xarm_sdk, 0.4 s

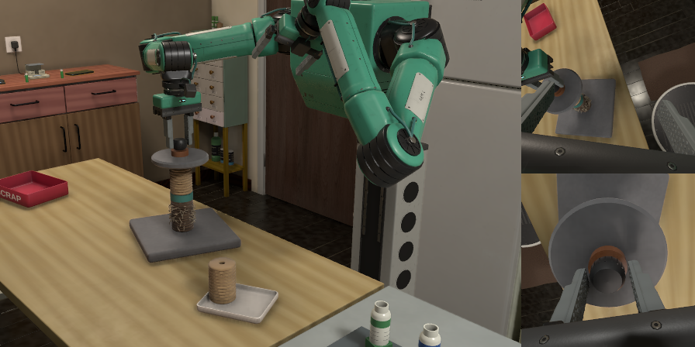R 541 -91 260, -1 0 -100, 100 6 -1, 43. L 345 53 459, 9 -73 -68, -89 24 -38, 110. Base. Camera 1204 1216 659, -54 -78 -32, -82 57 0
right.set_servo_cartesian([540.9, -90.6, 259.9, -179.6, 0.1, 93.2])
right.set_gripper_position(330)
left.set_servo_cartesian([344.6, 53.4, 459.0, -151.0, -39.3, -124.6])
left.set_gripper_position(850)
base.move(0.0, 0.0, 0.0)

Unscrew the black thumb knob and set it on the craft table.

right.set_servo_cartesian([540.3, -91.0, 259.0, -179.5, 0.6, 41.7])
right.set_gripper_position(334)
left.set_servo_cartesian([344.5, 53.5, 459.0, -150.9, -39.3, -124.6])
base.move(0.0, -0.1, 0.0)
